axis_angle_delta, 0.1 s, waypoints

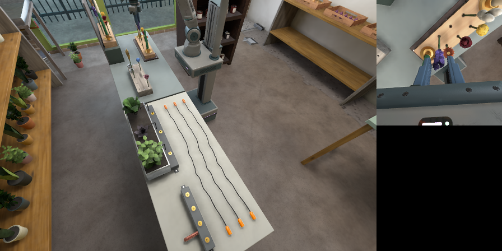R 402 -304 265, 0 -1 -100, -62 -78 1, 29. Base. Camera 712 1116 873, -28 -48 -83, -88 47 4

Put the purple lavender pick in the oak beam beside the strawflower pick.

position: 0.0 0.0 -2.1; rotation: 0.31 -0.94 -0.16 0.1; gripper: 2.8
base: 0.0 0.0 0.0
